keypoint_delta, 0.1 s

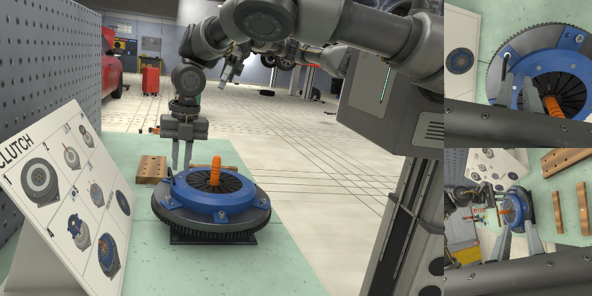R 13 87 1061, -24 58 -77, -15 76 63, 24. L -72 269 709, 0 100 2, 98 0 22, 17. Base. Camera 406, 3 29 96, 99 -12 0

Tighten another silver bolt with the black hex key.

R502500502499500500499500499 L482495508502501508495501500 B500500500
